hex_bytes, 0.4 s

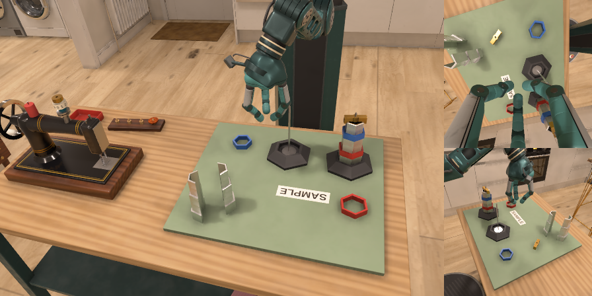R 52 508 728, 0 100 3, 88 -2 47, 18, tips 0 -17 152, 15 9 152, -15 9 152. Base. Camera 713, -7 64 77, 99 11 0

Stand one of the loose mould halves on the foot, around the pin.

6C62E38A38157D467AE02800800800800800800800800800800800800
